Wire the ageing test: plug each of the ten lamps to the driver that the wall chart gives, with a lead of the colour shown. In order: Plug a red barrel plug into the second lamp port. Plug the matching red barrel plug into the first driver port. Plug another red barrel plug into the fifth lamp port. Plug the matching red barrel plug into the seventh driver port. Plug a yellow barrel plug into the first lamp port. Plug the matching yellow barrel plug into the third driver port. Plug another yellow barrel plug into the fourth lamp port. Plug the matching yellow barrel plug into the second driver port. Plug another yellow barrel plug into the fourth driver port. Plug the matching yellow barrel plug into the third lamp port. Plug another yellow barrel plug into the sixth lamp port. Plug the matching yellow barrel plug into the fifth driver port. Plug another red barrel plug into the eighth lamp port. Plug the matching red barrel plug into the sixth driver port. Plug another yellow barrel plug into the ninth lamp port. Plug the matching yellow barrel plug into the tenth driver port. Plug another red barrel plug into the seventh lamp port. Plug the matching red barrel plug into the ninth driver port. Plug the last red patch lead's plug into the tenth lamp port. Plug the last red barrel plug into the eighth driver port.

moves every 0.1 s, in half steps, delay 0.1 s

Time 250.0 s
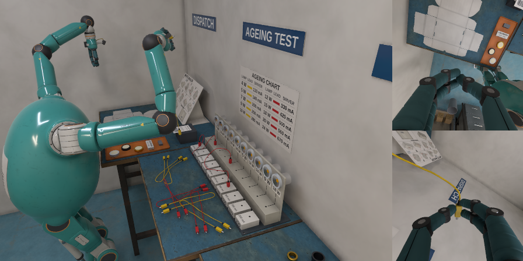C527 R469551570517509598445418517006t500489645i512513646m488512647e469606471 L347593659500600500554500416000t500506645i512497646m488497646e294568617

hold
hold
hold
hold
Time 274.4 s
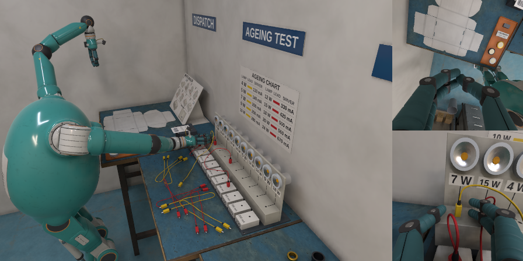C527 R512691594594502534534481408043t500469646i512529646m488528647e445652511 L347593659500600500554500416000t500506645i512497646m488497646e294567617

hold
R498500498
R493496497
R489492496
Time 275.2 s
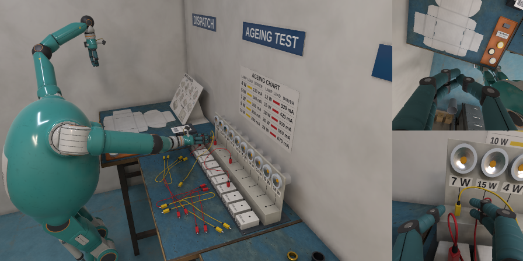C527 R510689593594503534534481408045t500468646i512530647m488531647e448650509 L347593659500600500554500416000t500506645i512497646m488497646e294567617

R472480491496500513500
R467480490495500515500e527460484
R461478487492500522500e530442488
R456478484489500529500e530434488
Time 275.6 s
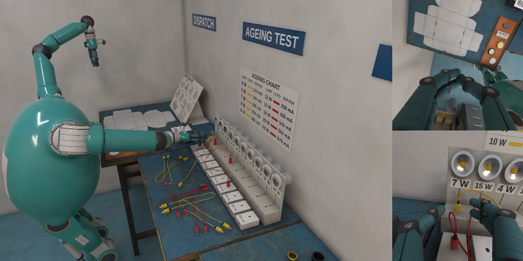C527 R504686591593512534536482408045t500468646i512530647m488531647e453645505 L347593659500600500554500416000t500506645i512497646m488497646e294567617

R452476483487500535500e526426489
R450476483485500538500e521418494
R448476484487500537500e516414497
R450482483487500537500e508418498
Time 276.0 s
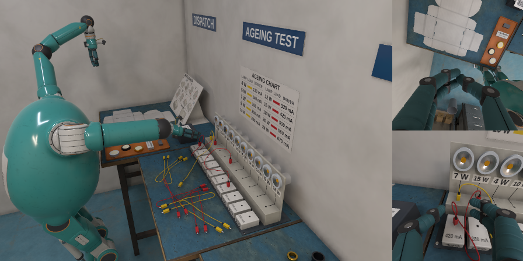C527 R493681587586540532541483410045t500468646i512530647m488531647e459629502 L347593659500600500554500416000t500506645i512497646m488497646e294567617

R461484487488500531500e504432499
R474488491492500522500e500454500
R485498495496500513500e500478500
R498494500499500504500
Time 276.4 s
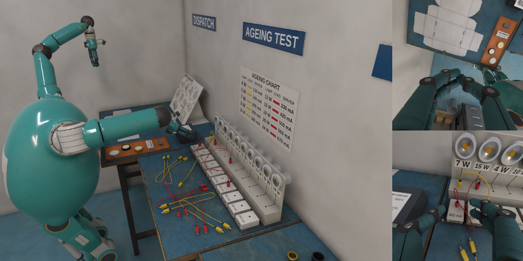C527 R485679584577557528544485411045t500468646i512530647m488531647e460615502 L347593659500600500554500416000t500506645i512497646m488497646e294568617

R500500500
hold
hold
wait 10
R500496498507504505500t500508500i500493500m500493500e502488498
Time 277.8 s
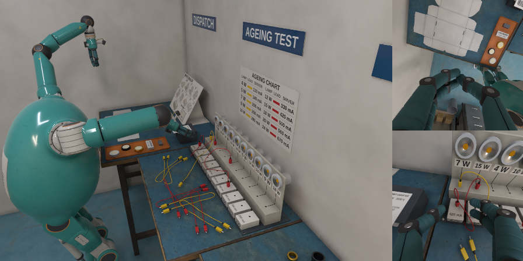C527 R485678584576559528544485411045t500468646i512530647m488531647e460614502 L347593659500600500554500416000t500506645i512497646m488497646e294567617

R499492494514508509500t500502500i500499500m500499500e504478489
R499486484526514519500t500507498i500495499m500495499e514482469
R499482474538520529500t500505500i500495500m500495500
R497486464546526538500m500495500
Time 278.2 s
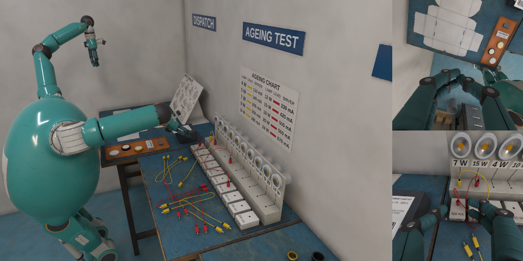C527 R485677584574560529541494409038t500472646i512527647m488528647e462611499 L347593659500600500554500416000t500506645i512497646m488497646e294567617

R498484460551532543500t500503501m500496501
R497488456550538547500t500501500i500499500m500499500
R497492454546540548500t500506498i500495499m500495499e517528421
R495494454542544549500t500501500i500498500m500498500e512532426
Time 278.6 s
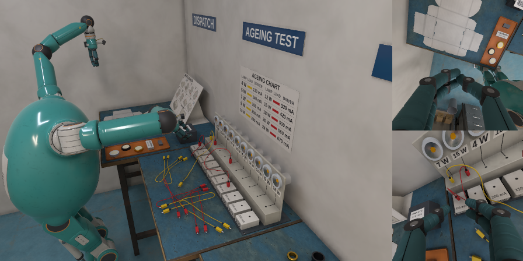C527 R484674576563568537516536408028t500477646i512522647m488523647e468613482 L347593659500600500554500416000t500506645i512497646m488497646e294568617

R497496454538546549500t500504499i500497499m500497499
R497498456534550548500t500498501i500501501m500501501
R495498456532552547500i500500501m500500501
R494500458530556547500t500498501m500500501
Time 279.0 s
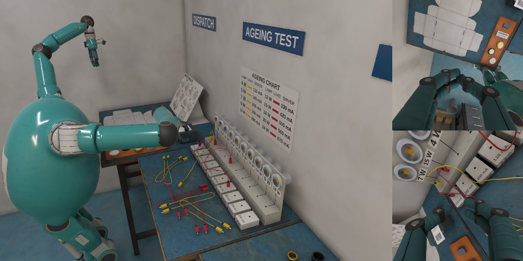C527 R482673565548578541463560429022t500481645i512520646m488520646e469619468 L347593659500600500554500416000t500506645i512497646m488497646e294567617

R496502458525558546500
R496502458523560544500
R496504458520562541500
R496504460518566539500
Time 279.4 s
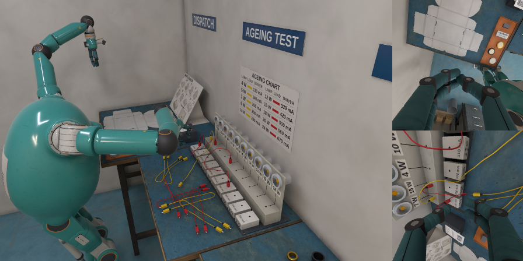C527 R481673557539584539424553462024t500479646i512520647m488520647e469622459 L347593659500600500554500416000t500506645i512497646m488497646e294567617

R497504462516568540500
R495504464513568536500
R495506464513568534500
R495506464513570532500
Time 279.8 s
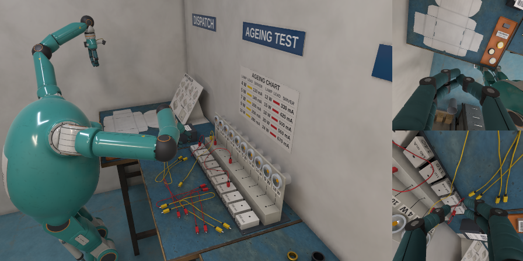C527 R480674547531590532405526518024t500479646i512520647m488520647e469625454 L347593659500600500554500416000t500506645i512497646m488497646e294567617

R495506464510572531500
R495506466509574527500e498502488
R498508468509574525500
R496508468509574525500
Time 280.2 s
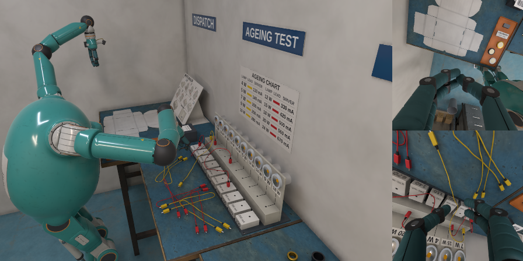C527 R478675539526593524425503566024t500479646i512520647m488520647e468626450 L347593659500600500554500416000t500506645i512497646m488497646e294567617

R496510468507576523500
R496510468506576521500
R498510470506576521500e498502490
R498510472506576519500e500494490
